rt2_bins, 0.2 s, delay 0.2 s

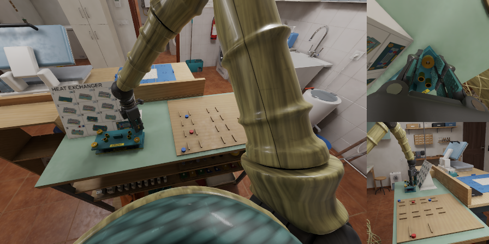R 651 64 86, -1 0 -100, -92 -39 1, 31. Base. Head -19 46. Camera 126 -27 597, 66 -23 -71, -33 -94 0

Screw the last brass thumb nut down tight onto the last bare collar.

0 128 128 128 128 128 213 185 128 128 128 128 128
